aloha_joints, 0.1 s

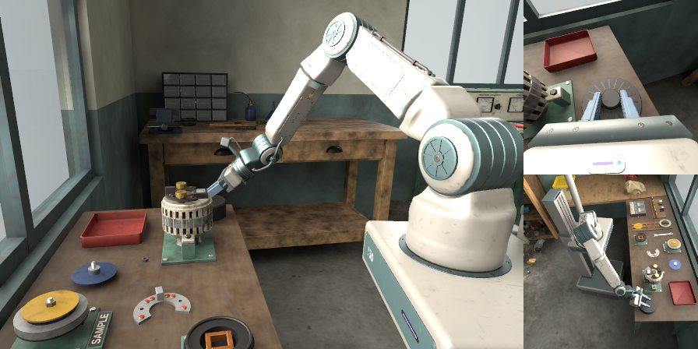R joints 69 55 19 96 88 26 39, 541 -444 67, 77 -2 -63, -3 -100 0, 34. Torso joints 525. Base. Camera 367 554 412, 2 -96 -27, -100 -2 2
[1.203, 0.965, 0.339, 1.682, 1.538, 0.460, 0.678, 0.31, 0.525, 0.000, 0.000, 0.000]

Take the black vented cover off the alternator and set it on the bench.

[1.204, 0.985, 0.342, 1.676, 1.554, 0.457, 0.652, 0.00, 0.525, 0.000, 0.000, 0.000]
